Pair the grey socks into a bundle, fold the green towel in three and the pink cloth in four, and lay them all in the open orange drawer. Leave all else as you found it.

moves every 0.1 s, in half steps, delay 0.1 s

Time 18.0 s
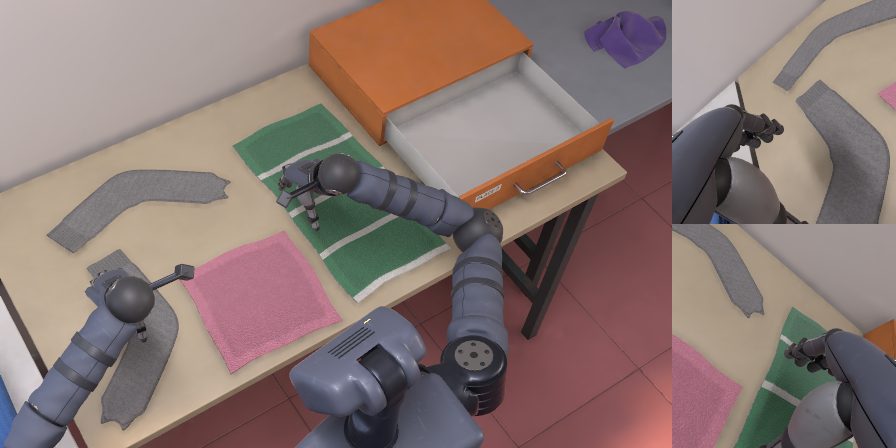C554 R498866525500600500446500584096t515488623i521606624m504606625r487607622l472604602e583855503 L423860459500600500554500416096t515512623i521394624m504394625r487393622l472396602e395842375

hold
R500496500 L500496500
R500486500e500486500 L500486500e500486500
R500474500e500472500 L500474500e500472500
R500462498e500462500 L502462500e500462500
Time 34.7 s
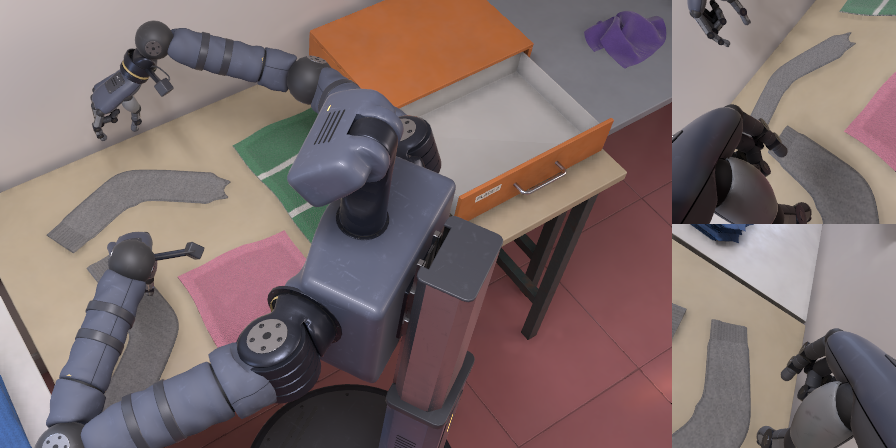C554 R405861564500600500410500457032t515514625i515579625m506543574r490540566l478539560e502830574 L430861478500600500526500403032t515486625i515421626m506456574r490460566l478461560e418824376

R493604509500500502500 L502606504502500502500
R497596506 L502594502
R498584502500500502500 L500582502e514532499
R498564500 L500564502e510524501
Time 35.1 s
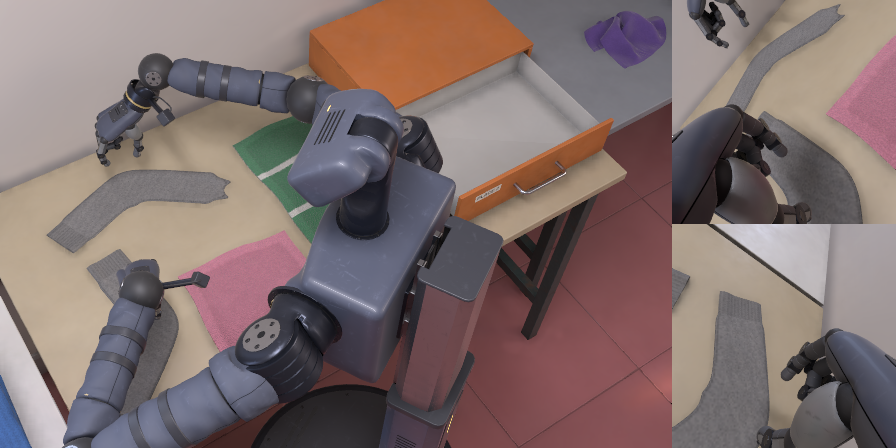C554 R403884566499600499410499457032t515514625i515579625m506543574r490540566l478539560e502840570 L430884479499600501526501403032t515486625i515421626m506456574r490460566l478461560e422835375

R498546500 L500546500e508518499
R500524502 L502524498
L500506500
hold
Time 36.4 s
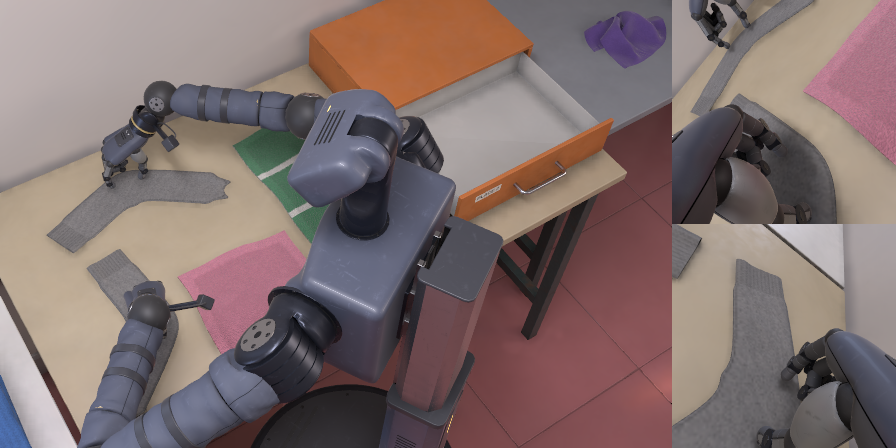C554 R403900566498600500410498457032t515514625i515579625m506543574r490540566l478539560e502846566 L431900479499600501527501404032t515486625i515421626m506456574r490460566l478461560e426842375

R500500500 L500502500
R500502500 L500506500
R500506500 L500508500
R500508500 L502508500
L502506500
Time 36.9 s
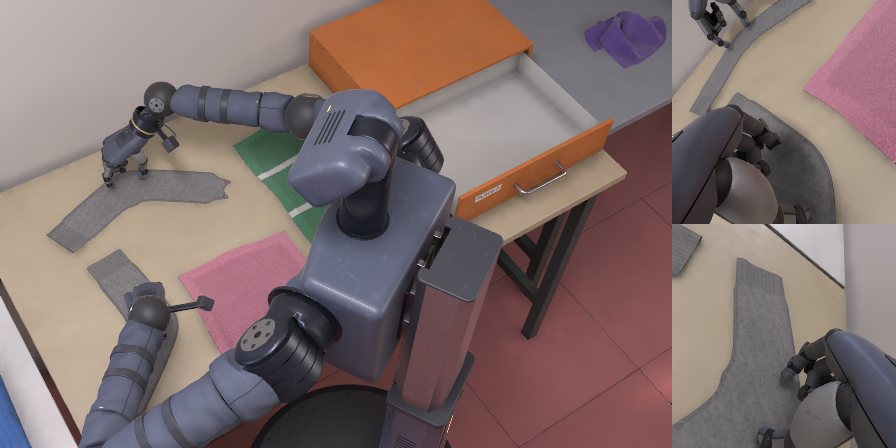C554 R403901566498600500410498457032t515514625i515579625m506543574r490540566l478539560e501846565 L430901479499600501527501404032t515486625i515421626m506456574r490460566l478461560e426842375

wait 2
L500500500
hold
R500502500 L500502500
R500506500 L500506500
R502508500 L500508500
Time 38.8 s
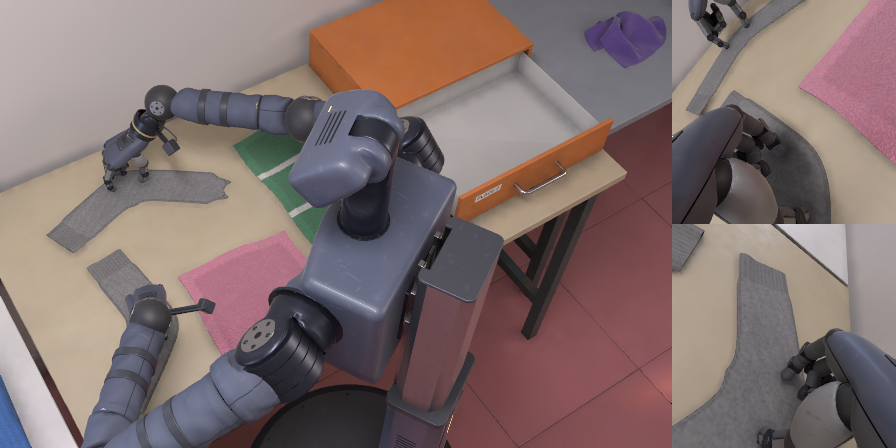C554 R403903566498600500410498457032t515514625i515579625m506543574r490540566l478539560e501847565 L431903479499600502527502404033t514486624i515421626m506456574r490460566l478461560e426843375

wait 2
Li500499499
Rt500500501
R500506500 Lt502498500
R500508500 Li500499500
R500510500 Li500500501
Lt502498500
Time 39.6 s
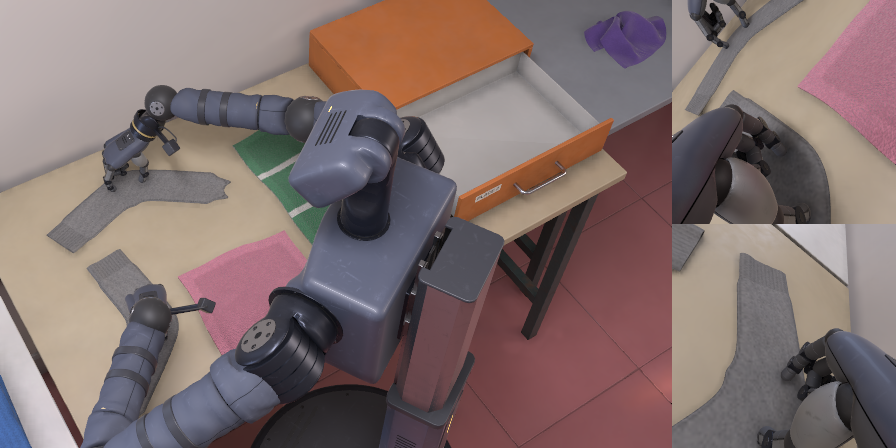C554 R403903566498600500410498457032t515514624i515579625m506543574r490540566l478539560e501847564 L431903479499600501526501404033t514486624i515420625m506456574r490460566l478461560e426843376

Rt501500500
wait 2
Rt501502501i500498500 Lt502497500i500502500
Rt501505500i500495500 Lt501495500i500505500
hold
Ri500495500 Li500505500
Rt500505500i500495500 Lt501495500i500506500
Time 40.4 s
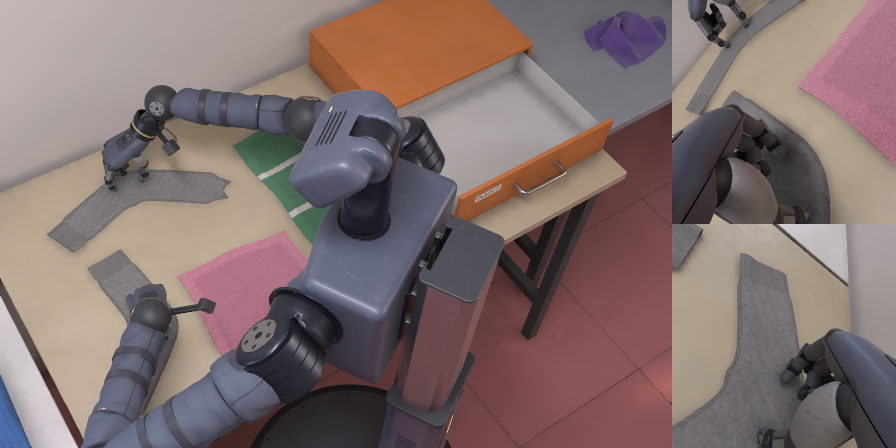C554 R403903566499600500410499457029t515515624i515576626m506543574r490540566l478539560e501847564 L431903479499600501526501404030t514485624i515424626m506456574r490460566l478461560e426843376

Ri500495500
Rt500501500i500494500 Lt501500500i500506500
Ri500494500 Li500506500
Rt501500500i500494500 Li500507500
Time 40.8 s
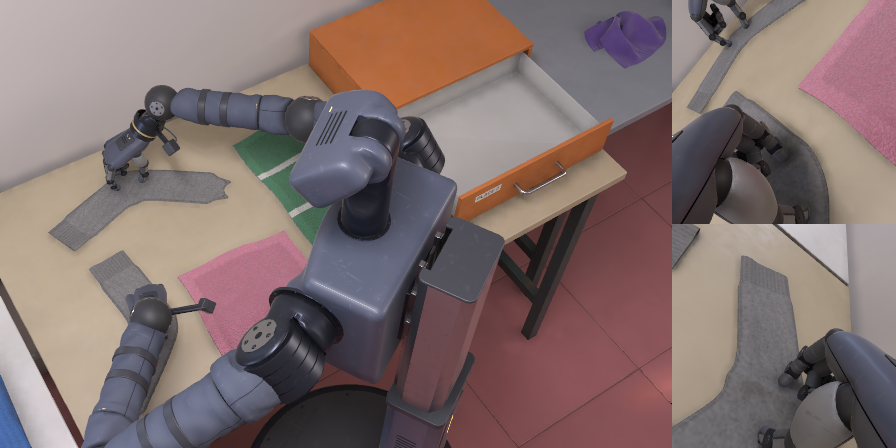C554 R403903566499600500410499457027t514515624i515570626m506543574r490540566l478539560e501847564 L431903479499600501526502404028t514485624i515428626m506456574r490460566l478461560e426843376

Ri500494500 L498508498i500507499
Ri500493500 Li501508499
Ri500493500 Li501507500
Ri500493499 L498510498
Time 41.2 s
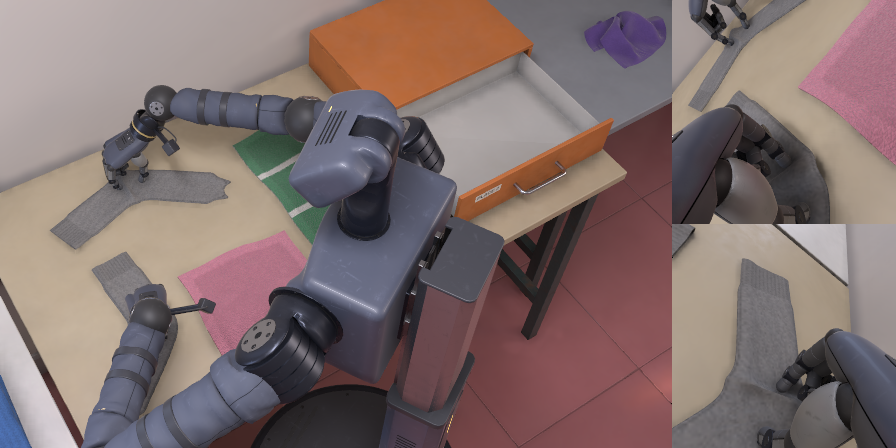C554 R403903566498600500410499457024t515514624i515564626m506543574r490540566l478539560e501847564 L431903479499600502526502404025t514485624i515435625m506456574r490460566l478461560e426843376

Ri501492499 Li500505500
Ri501493500 Li501507499
Li501507499
Rt500501500i501494500 Li501506500
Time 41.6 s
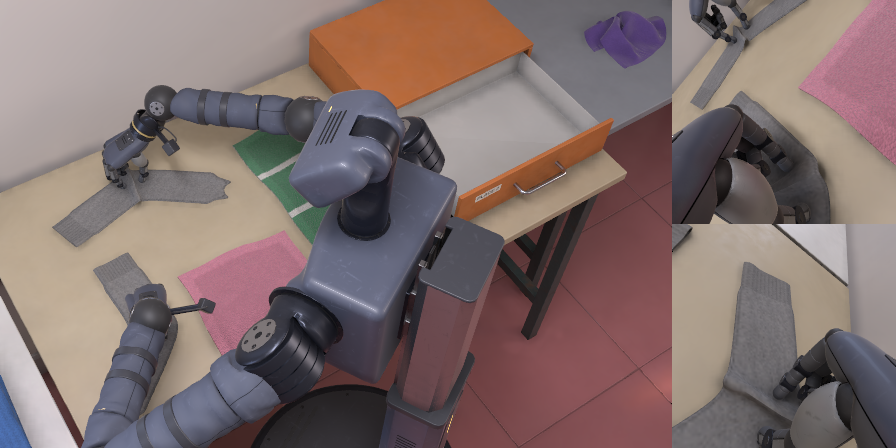C554 R403903566498600500410499457020t515514624i516556626m506543574r490540566l478539560e501847564 L431903479499600502526502404023t514486624i516440626m506456574r490460566l478461560e426843376

R500512500i501493499 Li500505500
Ri501493498 L500508498i500505500
Rt500506500i500497499 Li501507499
R500510502t501520498i502488495m500500498r500500498l501500498 L498510498i501507499
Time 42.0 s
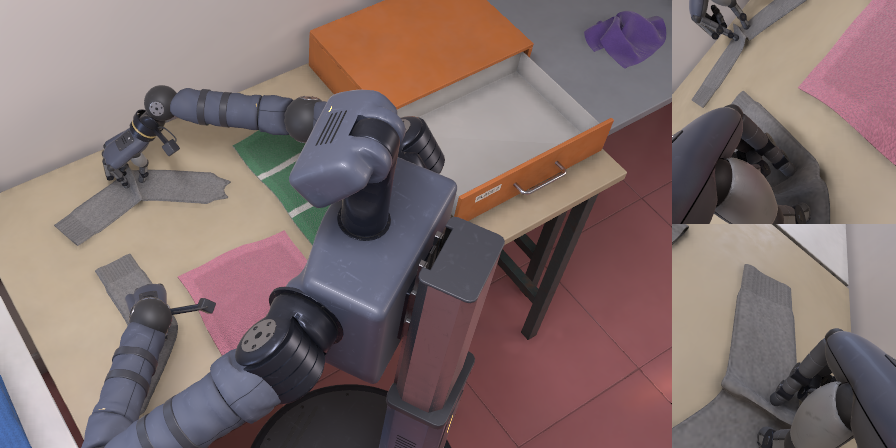C554 R403903566498600500410499457016t515514624i517547624m506543574r490540566l478539560e501847564 L431903479499600502526502404020t514486624i516445626m506456574r490460566l478461560e426843376

Rt502531494i504480490m501500497r500500497 Li501507498
Rt503536490i505476485r500500497l501500497 Lt501495500i501503499
Rt503530490m500500497r500500497 Lt501481498i502513495m500500498r500500498l501500499
Rm500500497r500500497l501500497 Lt503470494i504520490m500500497r500500497l501500497
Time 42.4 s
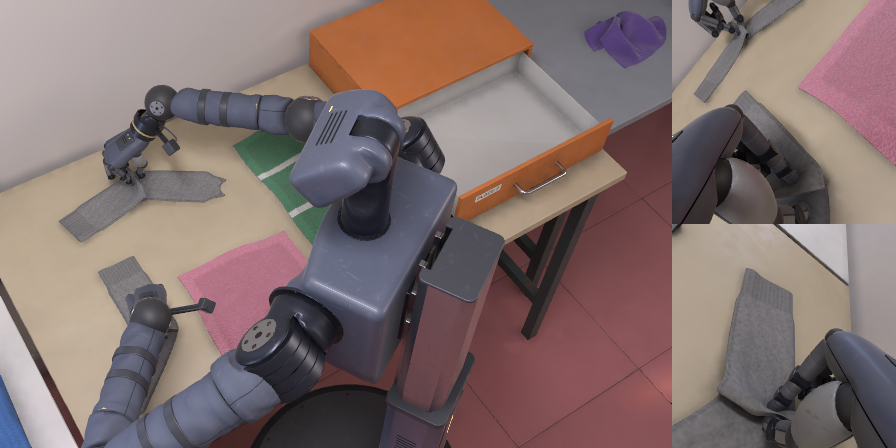C554 R403903566499600500410499457001t515525624i519539621m507544572r490540564l479539558e501847564 L431903479499600501526501404015t514485624i518454624m506456574r490460566l478461560e426843376

Rt503529490m500500497r500500497 Lt504464490i505524485m500500497
Rt503530490m500500497r500500497l500500498 L498508500t503471491m500500497r500500497l501500497
Rm500500497r500500497l500500498 Lt503471491m500500497r500500497
Rm500500497l500500498 Lt503471490m500500497l500500498
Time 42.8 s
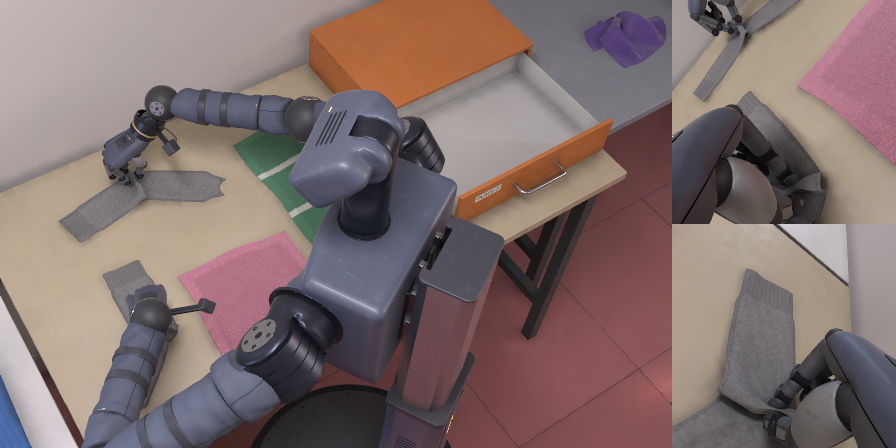C554 R403903566498600500410499457000t515527624i518541622m506544567r490540560l479539555e501847564 L431903478499600501527501404001t514474624i519459622m506456570r490460563l479461556e426843376

Rm500500497r500501498l500501498 Lt504470490m500500497r500500497l500500498
Rr500501498l500501498 Lm500500497l500500498
Rm500501498 Lm500500497r500499497l500499498
R498490500r500501499l500501499 L496488500t504470490m500500497l500499498
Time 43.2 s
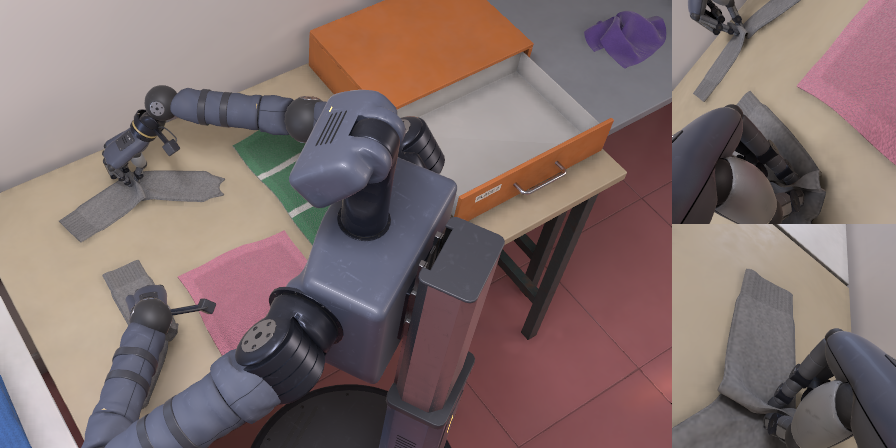C554 R403903566498600500410499457000t515528624i518541622m506544564r490540557l479540552e501847564 L431903478499600501527501404001t514473624i518458622m506456567r490460559l479460554e426843376

R498462500m500501499 L496460500m500500497r500499498l500499498
R498428500t504529489r499502499l500501499 L498428502m500499498r500499498
R502404500 L502406500t504471489l500499499
R504394500 L502394498r499499499
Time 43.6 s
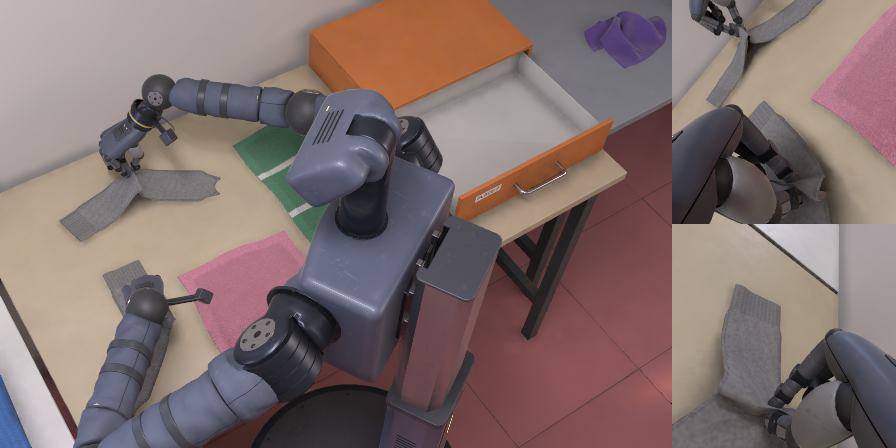C554 R403893566498600500410498457000t515528624i518542622m506545563r490542556l478541551e502844567 L430893479499600501527502404000t514471624i518457623m506456563r490459557l478459552e425840375

R502392500 L502394498i505524485r499499499
R498394500 L500394500r500498499e477446507
R498394500r500501500 L498394502
R504394502 L498394504
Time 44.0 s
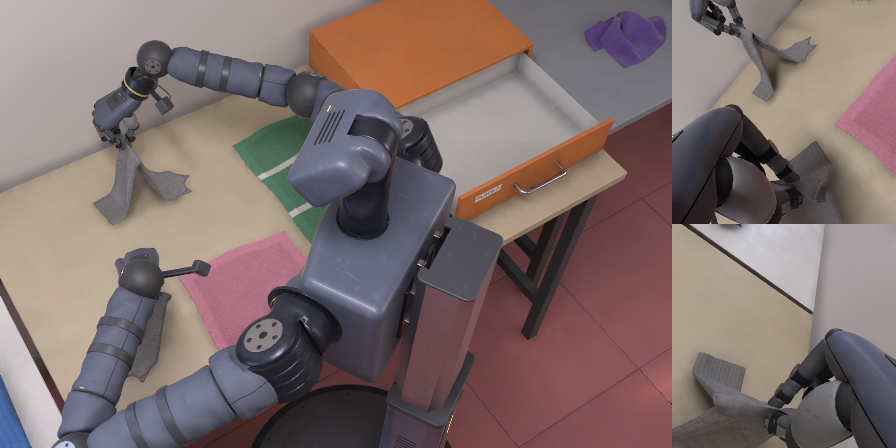C554 R403870566498600500410498457000t515528624i518542622m506545563r490542556l478542551e502836571 L430869479499600502527502404000t514471624i518457623m506455563r490457556l478458551e420830375

R512394503e496450519 L499396510500502498500
R535412510e519462526 L492412535500510500500
R567440523e552480537 L483438566500518500500
R588468533500498498500 L478466593498524498500
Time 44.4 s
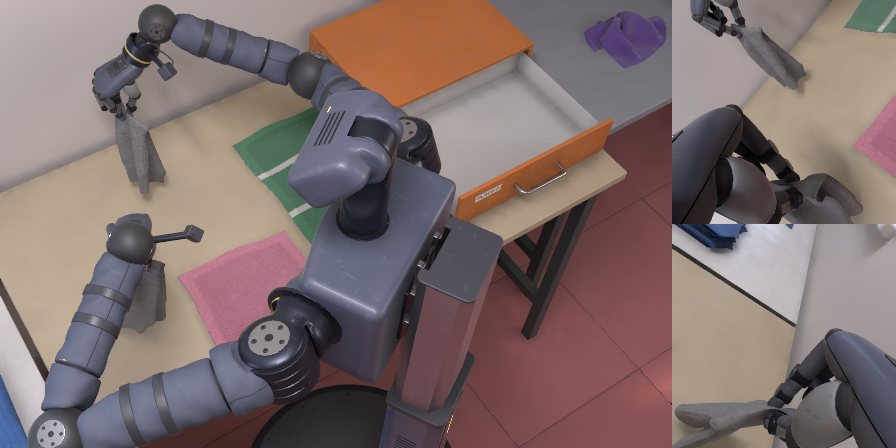C554 R408849567498600500410498457000t515528624i518542622m506545563r490543556l478542551e503827576 L429849483499600502522502402000t514471624i518457623m506455563r490457556l478458551e415820381

R597486538 L477486605498528500500
R592498532 L475496605498528500500
R581500526500500498500 L473498601500528500500
R564498519 L475516587502526500500
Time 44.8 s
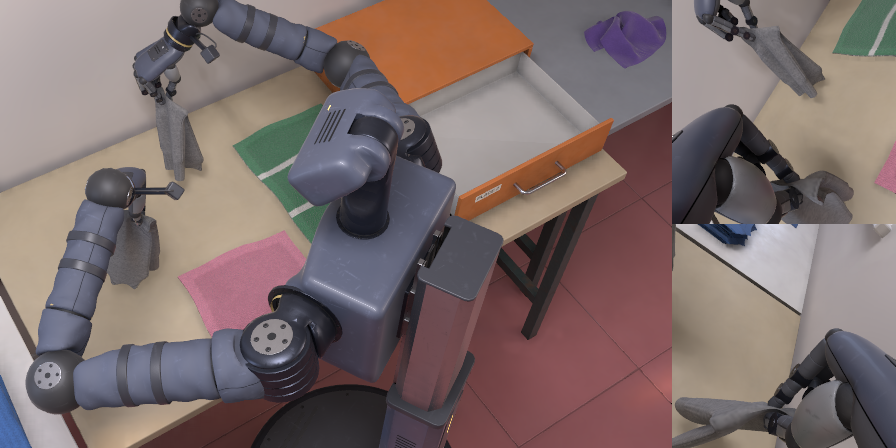C554 R428846575499600500410499456000t515528624i518542622m506545563r490543556l478542551e520827583 L424845506500600500502500400000t514471624i518457623m506455563r490457556l478458551e411819403

R548498517 L477542567500522502500
R527500509 L478564520500514502500
R510500503500500498500 L478576468
L477580432e506538425
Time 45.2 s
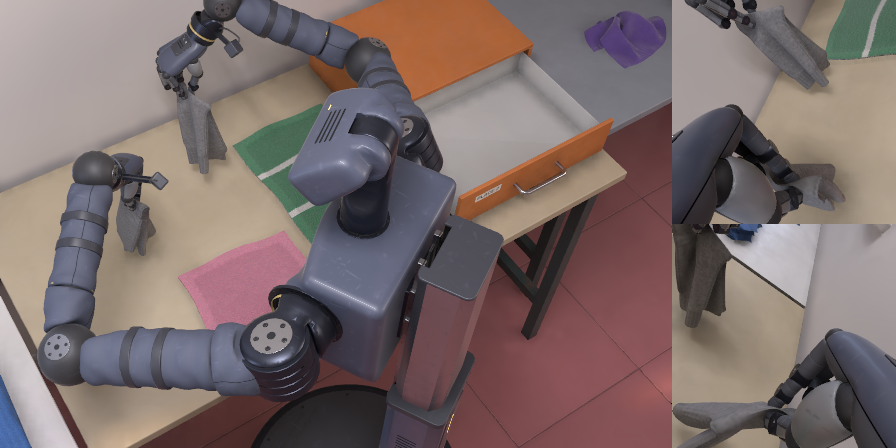C554 R437846578499600500410499456000t515528624i518542622m506545563r490543556l478542551e530827586 L419855516500600499488499401000t514471624i518457623m506455563r490457556l478458551e412822416

L477576420e509532417
L480572422e513528418
L480572426
L478572426
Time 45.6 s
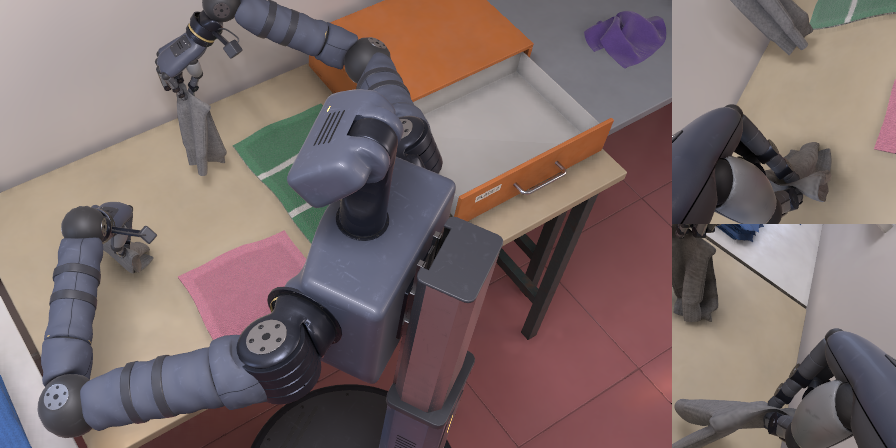C554 R437845577500600500410500456000t515528624i518542622m506545563r490543556l478542551e530826586 L414871499500600500488500401000t514471624i518457623m506455563r490457556l478458551e414829399

L478572422
L478572422
L478570424
L481564432
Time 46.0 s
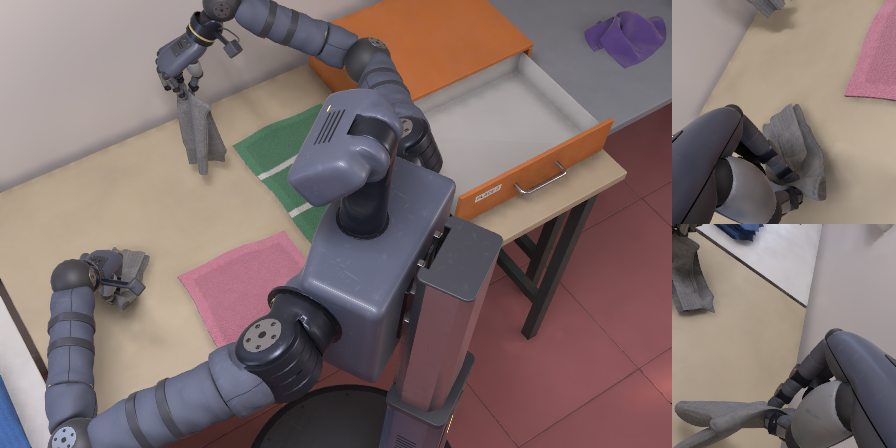C554 R437846577500600500410500456000t515528624i518542622m506545563r490543556l478542551e530826586 L410887483500600500488500401000t514471624i518457623m506455563r490457556l478458551e419834383

L481556440
L485546451
L490534463
L496520478
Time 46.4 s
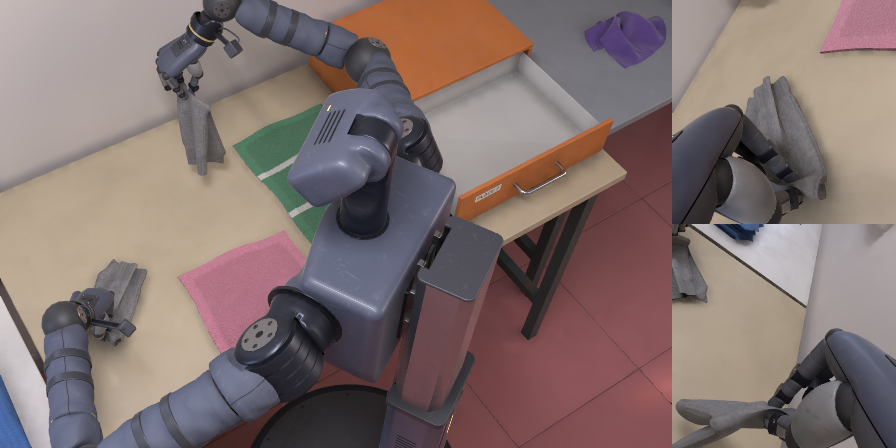C554 R437846577500600500410500456000t515528624i518542622m506545563r490543556l478542551e530826586 L406899471500600500488500401000t514471624i518457623m506455563r490457556l478458551e424837373

L497508492
hold
hold
hold
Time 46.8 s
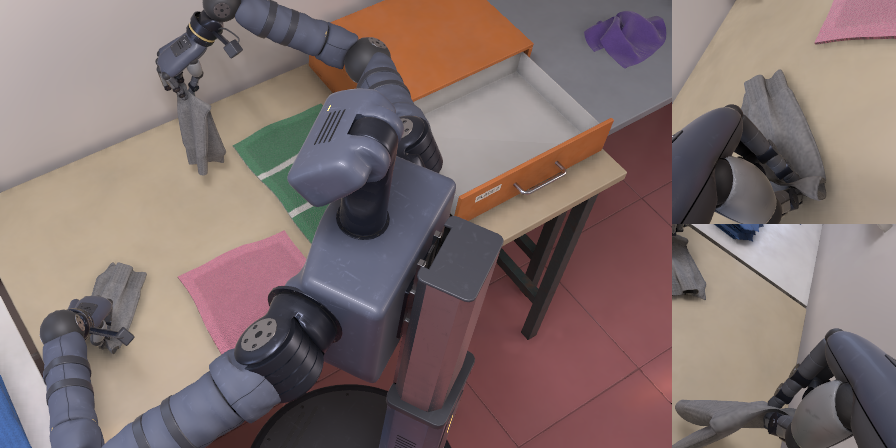C554 R437846578500600500410500456000t515528624i518542622m506545563r490543556l478542551e530826586 L405900469500600500488500401000t514471624i518457623m506455563r490457556l478458551e425837372

Lt504473490i505523485
L502496500t503481494i502511493m500500502r499501502l500501501
L500494500t502499499i499486502m500501507r500503506l500501503
L500492500t501512501i497472503m500500508r500503509l501503506
L500494500t502515501i497467502m500500506l501502507
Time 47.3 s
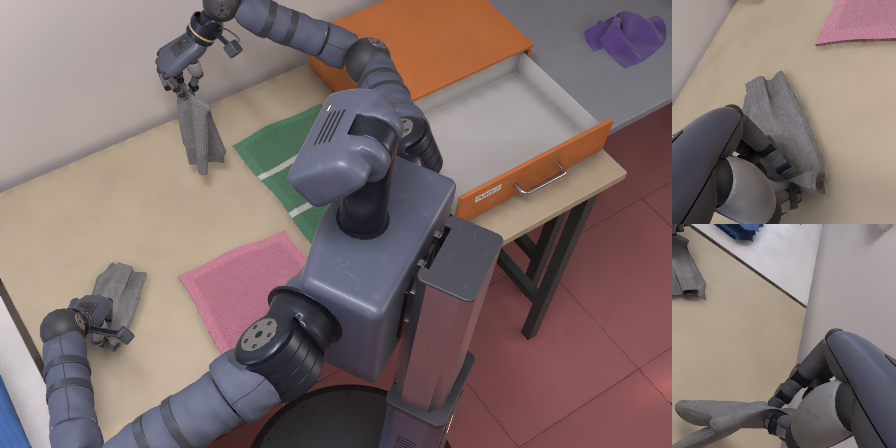C554 R437846578500600500410500456000t515528624i518542622m506545563r490543556l478542551e530826586 L405900469500600500488500401001t514469623i518450624m506456568r490459559l478460553e425837372

L500496500m500500505r500500504
Lt500505500i499490499r500500502
L500498500t500501500i500499500
hold
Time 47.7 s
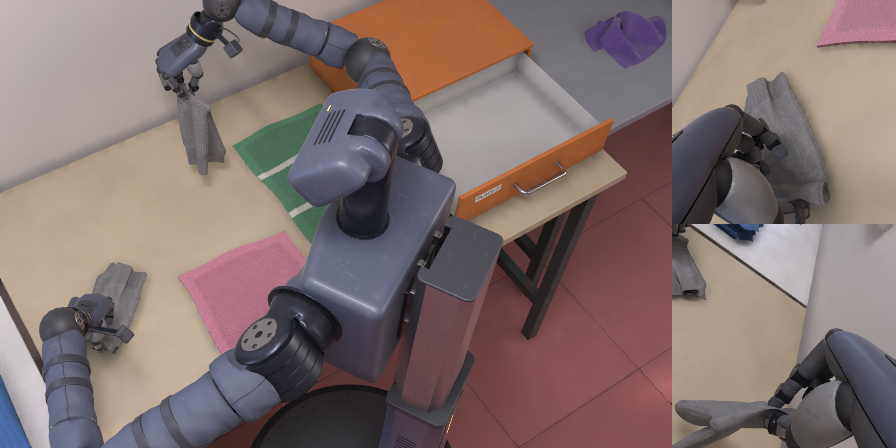C554 R437846578500600500410500456000t515528624i518542622m506545563r490543556l478542551e530826586 L405899469500600500488500401029t515484624i515422625m506456574r490460566l479461559e425836372

hold
R488500479500490500500 L502476496
R473498459500480500500 L505450487
R463498440500472500500 L512438463e508462459
R456498428500466500500 L519440438e519452438
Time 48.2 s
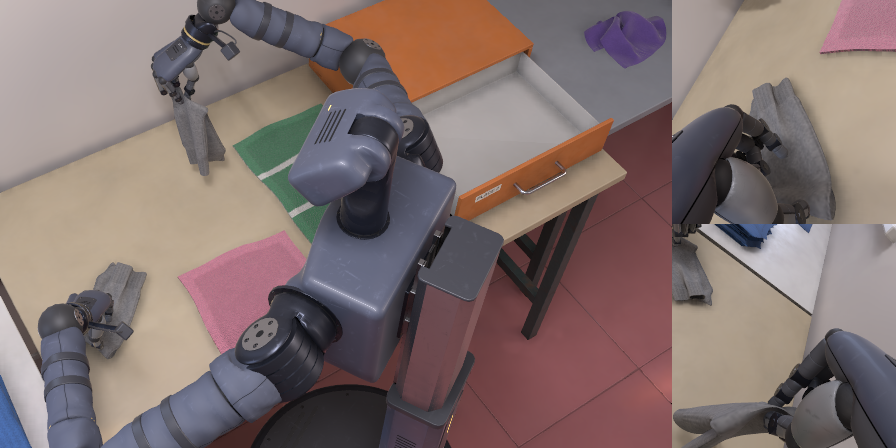C554 R434846573500600500414500450000t515528624i518542622m506545563r490543556l478542551e526827585 L406893468500600500488500401029t515483624i515423625m506456574r490460566l479461559e425834370

R453498421500462500500 L528452421
R453496421500462500500 L531462412
R453498421500462500500 L533468410
R453498421500462500500 L531470412
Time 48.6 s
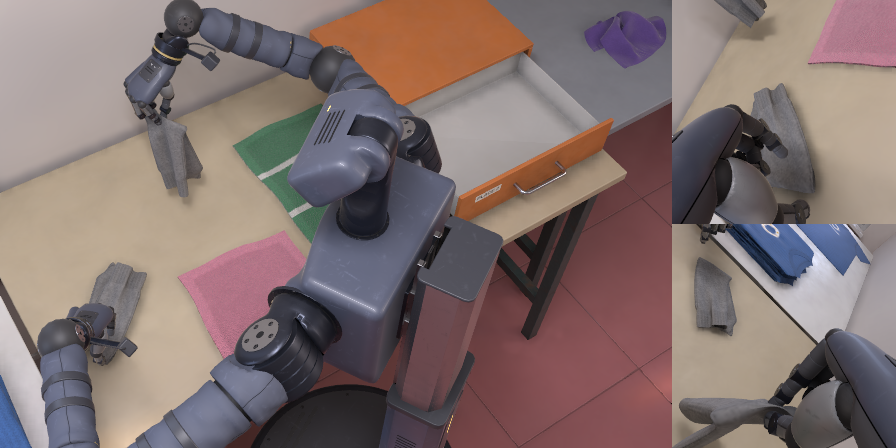C554 R424845557500600500430500428000t515528624i518542622m506545563r490543556l478542551e511828580 L411883452499600500488500401029t515483624i515423625m506456574r490460566l479461559e432824354

R453498423500462500500 L528474421
R453500423500462500500t504529489 L523478433
R452500423500462502500 L517484448
R453502423500464502500 L512488463
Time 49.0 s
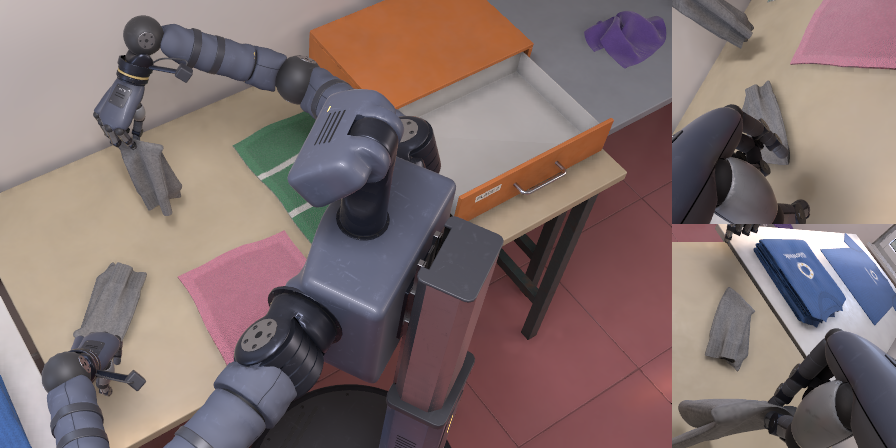C554 R414845540500600500454500411000t514528624i518542622m506545563r490543556l478542551e494826570 L417877435499600500488500401029t515483624i515423625m506456574r490460566l479461559e444812341

R455514422500466500500e435480441 L506494481
R457532422500468500500 L503498494
R472558429500480500500
R489576435
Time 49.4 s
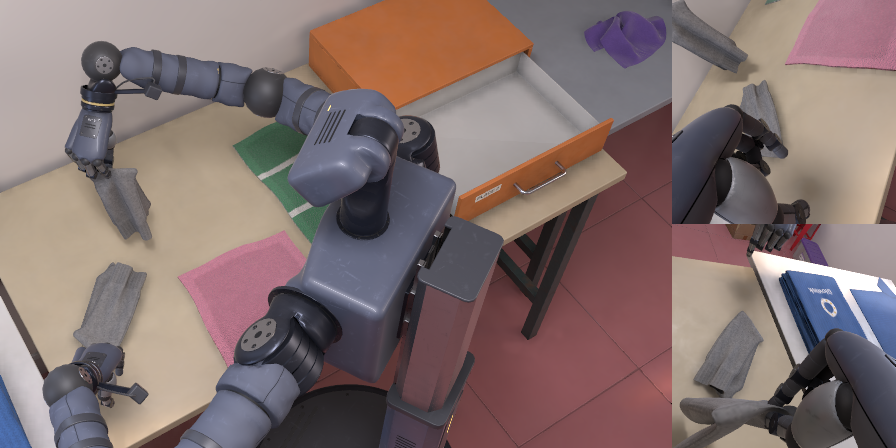C554 R404848523500600500478500402000t514528624i518542622m506545563r490543556l478542551e480823557 L419875430500600500488500401029t515483624i515423625m506456574r490460566l479461559e448808338

R499580432
R500576424
R499572420
R497572418
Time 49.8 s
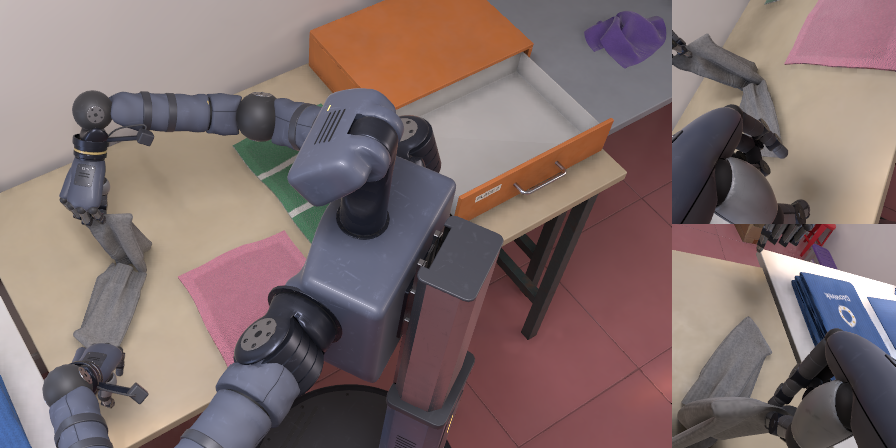C554 R403865508500600500481500402000t514529624i518542622m506545563r490543556l478542551e478832550 L419875430500600500488500401029t515483624i515423625m506456574r490460566l479461559e448808338

R497572418
R497572420e494530458
R499570420
R500570422e491520457
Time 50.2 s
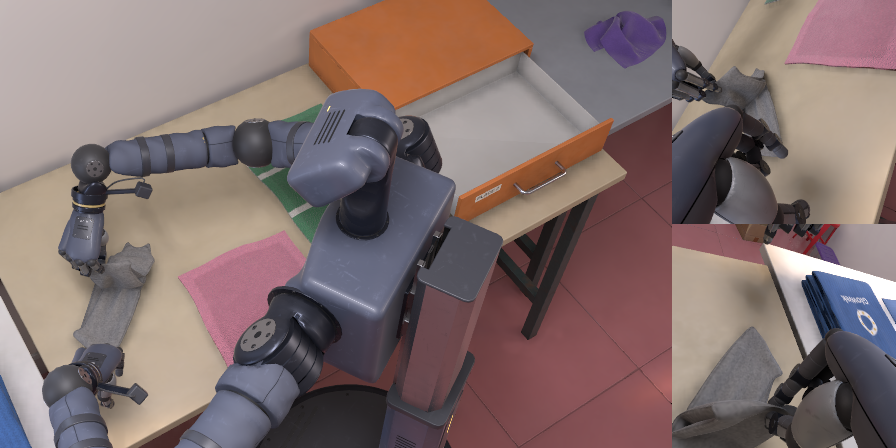C554 R402881490500600500481500402000t514529624i518542622m506545563r490543556l478542551e477840540 L419875430500600500488500401029t515483624i515423625m506456574r490460566l479461559e448808338

R498564428e488508461
R497554438e486496467
R499540452e487494473
R500528466e490494481
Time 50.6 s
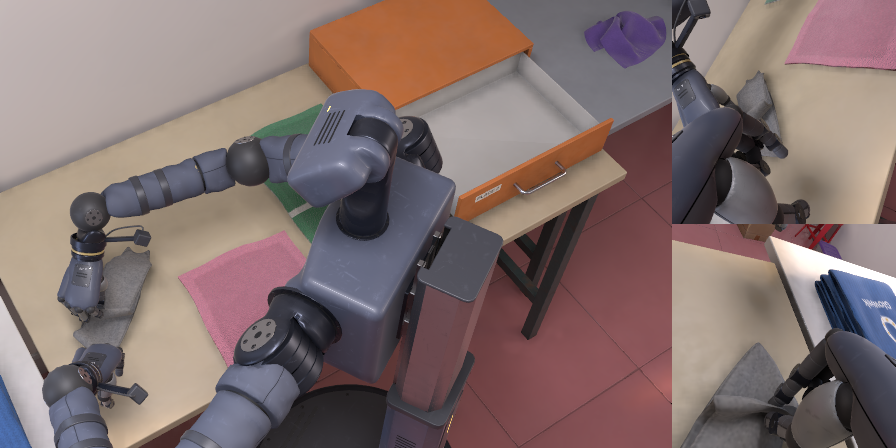C554 R402895474500600501481501402000t514529624i518542622m506545563r490543556l478542551e474842531 L419875429500600500488500401029t515483624i515423625m506456574r490460566l479461559e448808338

R500516484e495496492
hold
hold
hold
